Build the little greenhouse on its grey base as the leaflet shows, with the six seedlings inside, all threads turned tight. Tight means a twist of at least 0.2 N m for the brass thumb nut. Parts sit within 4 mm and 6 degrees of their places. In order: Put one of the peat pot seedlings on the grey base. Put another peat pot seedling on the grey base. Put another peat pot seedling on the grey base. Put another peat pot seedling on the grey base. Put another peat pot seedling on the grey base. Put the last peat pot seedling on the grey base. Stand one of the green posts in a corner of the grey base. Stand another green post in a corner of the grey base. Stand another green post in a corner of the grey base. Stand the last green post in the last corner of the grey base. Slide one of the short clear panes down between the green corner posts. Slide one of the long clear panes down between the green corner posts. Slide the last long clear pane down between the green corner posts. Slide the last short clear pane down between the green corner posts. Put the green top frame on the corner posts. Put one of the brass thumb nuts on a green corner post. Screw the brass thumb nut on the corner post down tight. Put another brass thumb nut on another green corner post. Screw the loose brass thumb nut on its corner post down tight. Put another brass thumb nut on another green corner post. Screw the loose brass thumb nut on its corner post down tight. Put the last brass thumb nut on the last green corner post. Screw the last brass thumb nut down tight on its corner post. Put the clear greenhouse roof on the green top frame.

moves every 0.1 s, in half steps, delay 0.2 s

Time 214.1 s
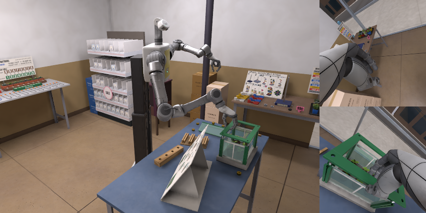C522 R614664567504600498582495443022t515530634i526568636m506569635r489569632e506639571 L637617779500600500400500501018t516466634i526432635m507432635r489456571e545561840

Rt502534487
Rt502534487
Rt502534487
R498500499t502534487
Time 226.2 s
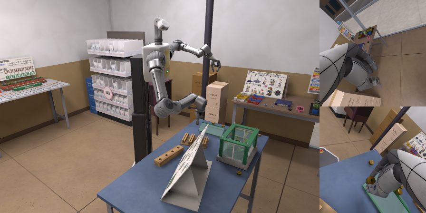C522 R578685636500600500520500598010t516532634i517568635m507548568r489546560e509623557 L637617779500600500400500501018t516466634i526432635m507432635r489456571e546561840

R577438430500520500500t501513496
R579442431500520500500t501513496
R581446427500518500500t501513496
R583448428498518499500
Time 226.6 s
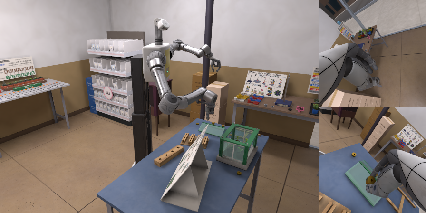C522 R596671621500600501534499594009t516533634i517568635m507548568r489547560e515614552 L637617779500600500400500501018t516466634i526432635m507432635r489456571e545561840

R584450426498520499500
R584452426498520499500
R583454428500520500500
R578460433500520500500
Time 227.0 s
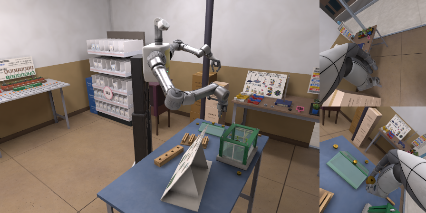C522 R614660605499600500547500588009t516533634i517568635m507548568r489547560e524607551 L637617779500600500400500501018t516466634i526432635m507432635r489456571e545561840

R564472443499516497500
R548484455499512497500
R528504472498508499500
R512520486
